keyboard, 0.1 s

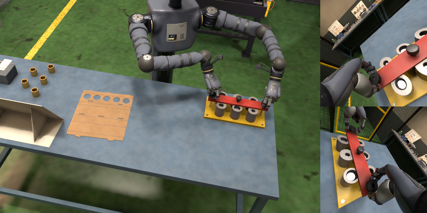R 360 1253 1313, 0 100 0, 53 0 -85, 31, tips 11 22 124, 26 68 125, 6 68 125, -10 41 57, -21 40 52. L 644 1253 1259, 0 100 0, 24 0 97, 31, tips 16 -23 124, 24 -70 125, 4 -70 125, -10 -41 57, -22 -41 52. Base. Camera 1371, 4 72 69, 100 -5 0

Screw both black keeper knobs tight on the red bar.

R> e10 x15 thumb 1 0 -1 index 0 1 0 ring 0 1 -1 L> d1 e10 x15
